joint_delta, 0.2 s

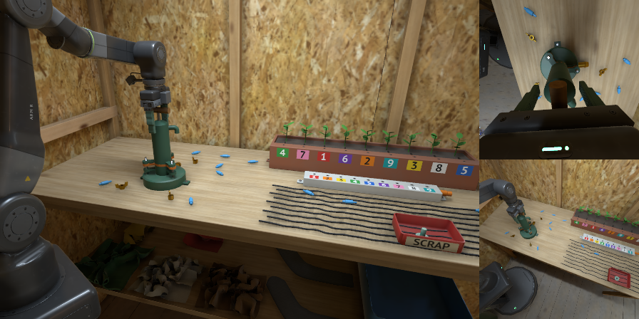R joints -23 26 75 0 79 86, 536 129 1063, 1 0 -100, 89 46 0, 79. Torso joints 412. Base. Camera -8 -716 1341, 69 62 -38, 67 -74 0

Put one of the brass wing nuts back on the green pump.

R500486456500558500500
